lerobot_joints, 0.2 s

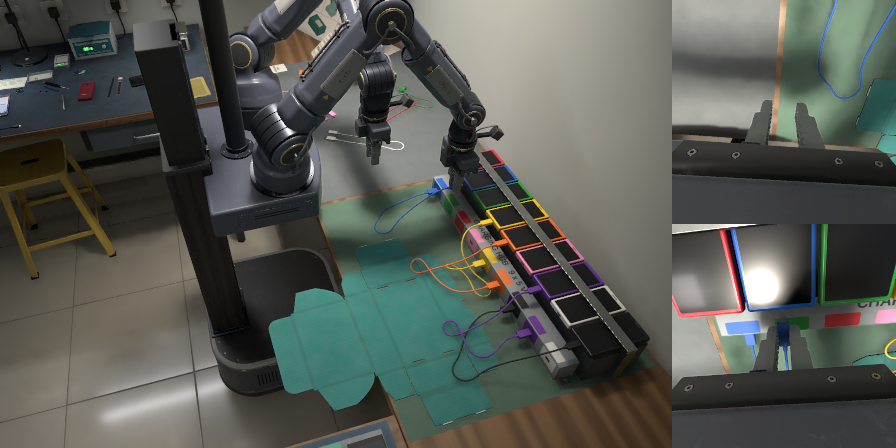R joints -15 42 -30 99 0 39 -8, 486 -260 95, 3 0 -100, 0 -100 0, 12. L joints -35 56 29 99 -43 57 88, 302 -143 141, 0 0 -100, 1 -100 0, 26. Torso joints 552. Base. Camera -86 -1170 998, 19 68 -71, 96 -28 -2
{"right_j1.pos": -14.7, "right_j2.pos": 42.1, "right_j3.pos": -29.9, "right_j4.pos": 99.0, "right_j5.pos": 0.0, "right_j6.pos": 38.6, "right_j7.pos": -8.0, "right_grip.pos": 11, "left_j1.pos": -34.6, "left_j2.pos": 55.6, "left_j3.pos": 28.5, "left_j4.pos": 98.8, "left_j5.pos": -42.7, "left_j6.pos": 56.8, "left_j7.pos": 88.1, "left_grip.pos": 23, "t1.pos": 551.9, "forward.pos": 0.0, "left.pos": 0.0, "turn_left.pos": 0.0}

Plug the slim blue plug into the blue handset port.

{"right_j1.pos": -14.3, "right_j2.pos": 42.9, "right_j3.pos": -29.6, "right_j4.pos": 97.2, "right_j5.pos": 0.2, "right_j6.pos": 39.5, "right_j7.pos": -8.0, "right_grip.pos": 0, "left_j1.pos": -34.5, "left_j2.pos": 55.6, "left_j3.pos": 28.5, "left_j4.pos": 98.8, "left_j5.pos": -42.7, "left_j6.pos": 56.8, "left_j7.pos": 88.1, "left_grip.pos": 23, "t1.pos": 551.9, "forward.pos": 0.0, "left.pos": 0.0, "turn_left.pos": 0.0}
